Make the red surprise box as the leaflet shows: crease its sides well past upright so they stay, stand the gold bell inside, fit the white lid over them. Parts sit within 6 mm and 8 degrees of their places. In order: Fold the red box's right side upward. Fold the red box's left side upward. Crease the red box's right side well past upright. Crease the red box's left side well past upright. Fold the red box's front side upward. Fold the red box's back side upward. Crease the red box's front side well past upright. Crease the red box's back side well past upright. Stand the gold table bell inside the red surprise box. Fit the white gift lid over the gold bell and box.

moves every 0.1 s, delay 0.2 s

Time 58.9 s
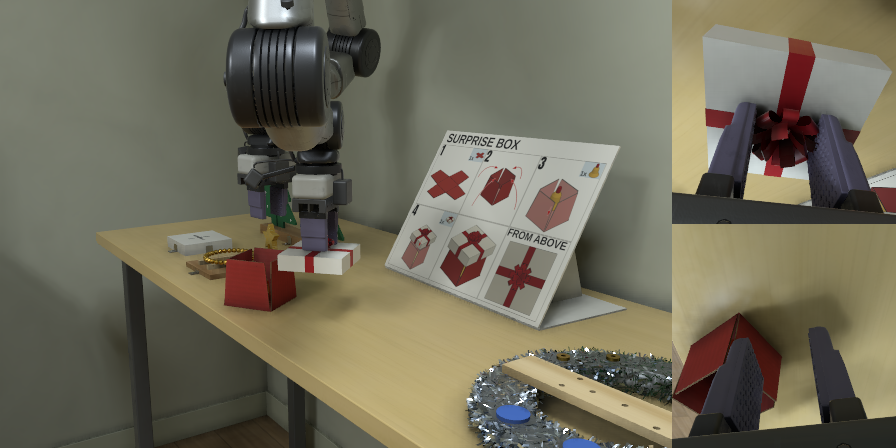C511 R474558575500600500577500563034e515476640 L492559518500600500534500594037e484498440

R503499547 L461498537500505500500e475501537
R502500527 L470504529500504501500e481500530
R501501510 L480508519500503501500
L490507508
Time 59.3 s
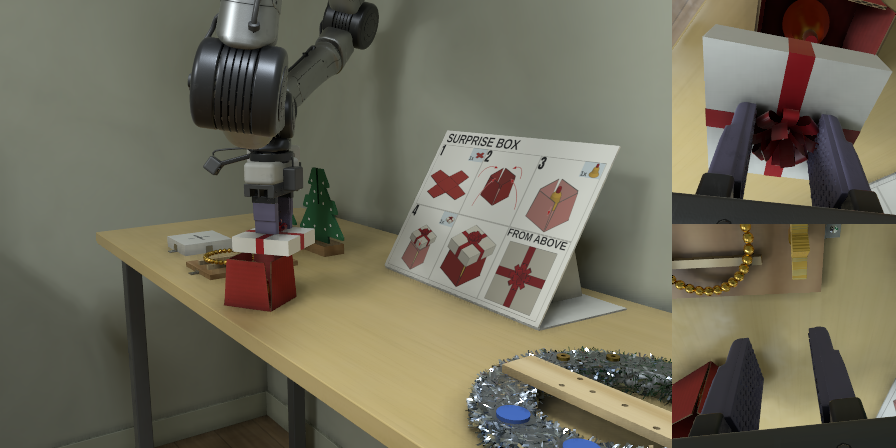C511 R475557597500600500577500564034e515464652 L475557535500600500542500591037e473499455

hold
hold
hold
hold
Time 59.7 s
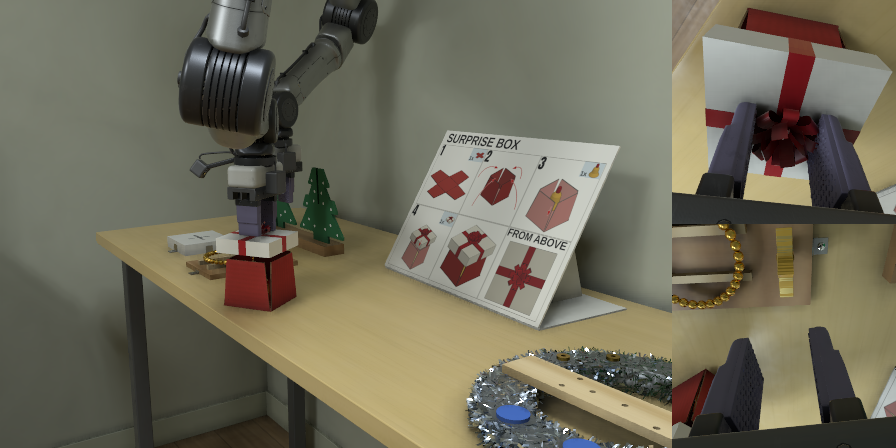C511 R475557598500600500577500564034e515464652 L471559538500600500544500590037e472499458

hold
L501505500
L501510500500500499500
L501514501
L500514501
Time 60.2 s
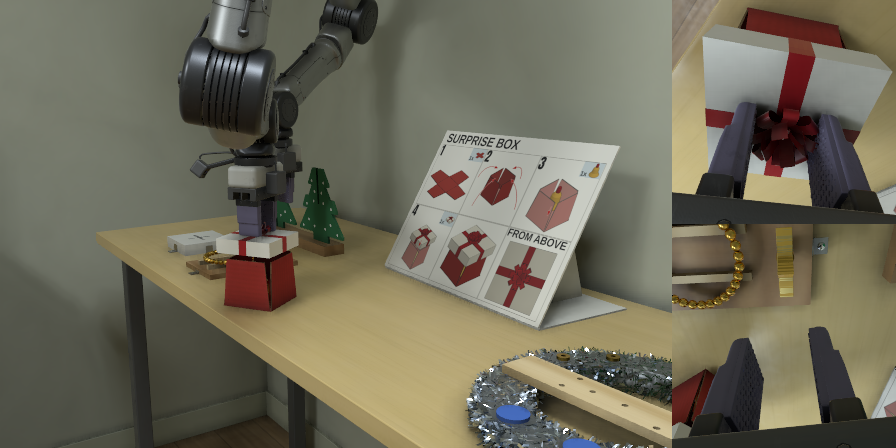C511 R475557598500600500577500564034e515464652 L471561538500600500543501590037e472499458

L500513500
L500511500
hold
L500502500
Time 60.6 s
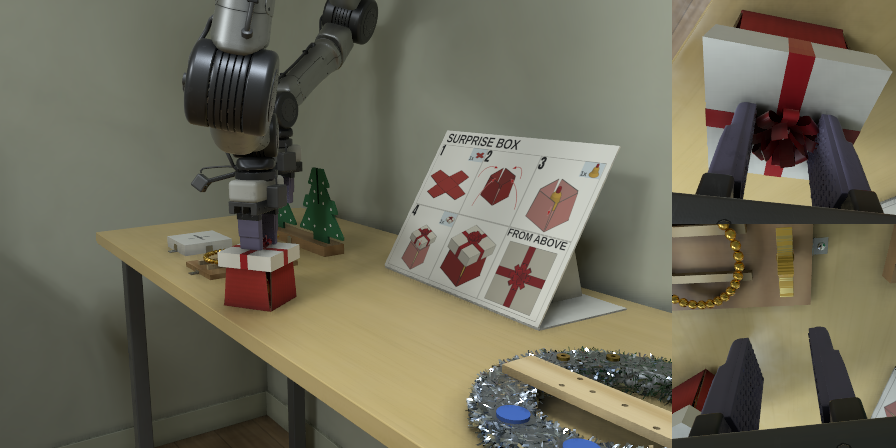C511 R475557598500600500577500564034e515464652 L472567538500600500543500590037e473499460

hold
hold
L500500500500500500515
hold
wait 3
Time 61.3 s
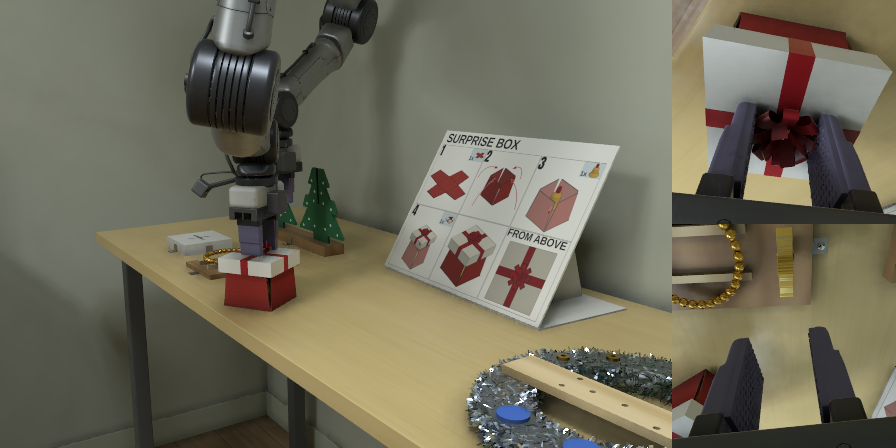C511 R475557598500600500577500564034e515464652 L472568538500600500543500590037e473499460

hold
L500498500
L500489500
L500478500
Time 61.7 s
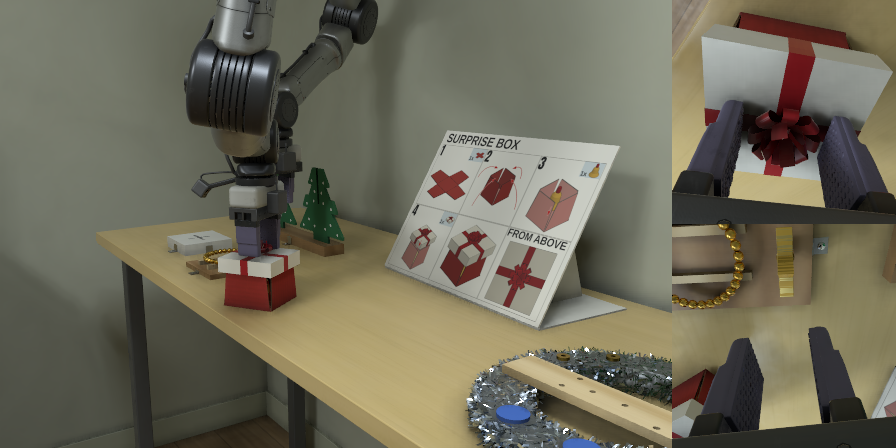C511 R475557598500600500577500564034e515464652 L472568538500600500543500590052e473499460

L500466500e494499493
L500460500e493498494
L499461500e494498496
L500469500e496499498
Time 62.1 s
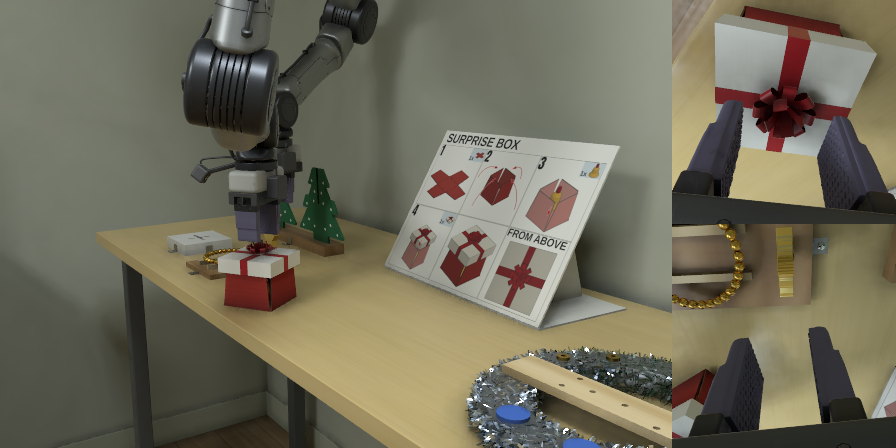C511 R475557598500600500577500564034e515464652 L472557538500600500543500590052e471499457

L500482500
hold
hold
hold
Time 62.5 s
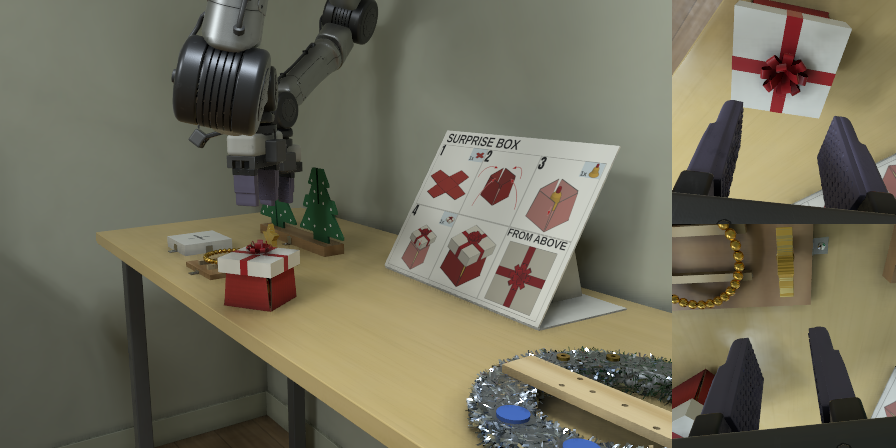C511 R475557598500600500577500564034e515464652 L472546538500600500543500590052e470499457

hold
hold
hold
hold
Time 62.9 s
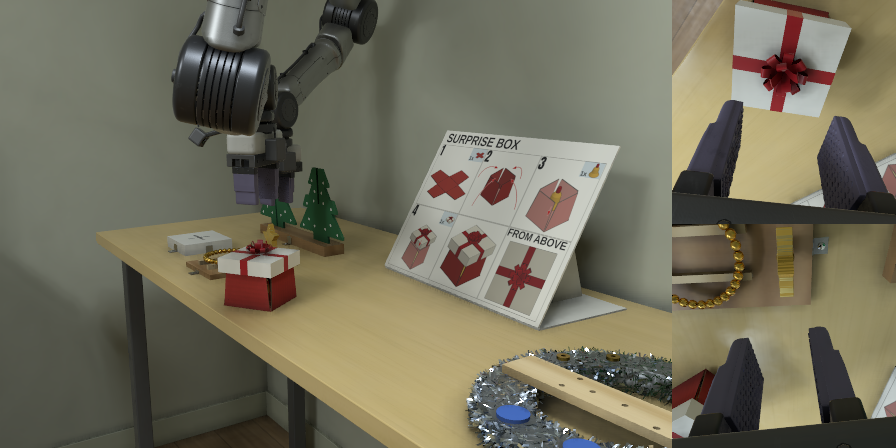C511 R475557598500600500577500564034e515464652 L472546538500600500543500590052e470499457

hold
hold
hold
hold
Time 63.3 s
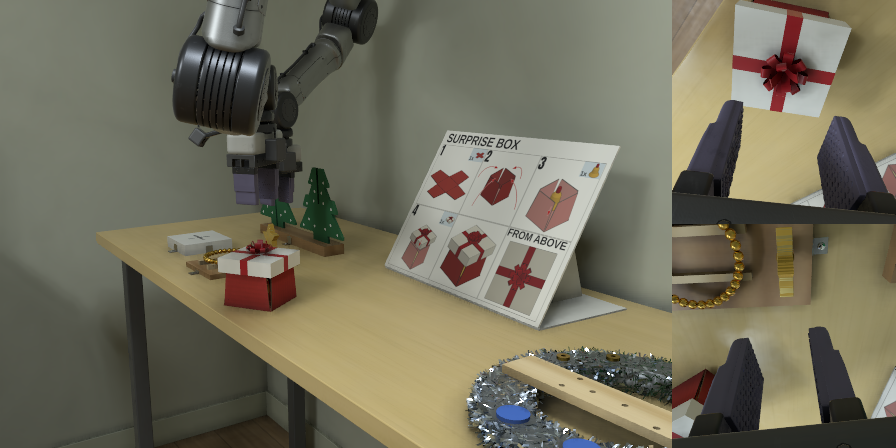C511 R475557598500600500577500564034e515464652 L472546538500600500543500590052e470499457

done
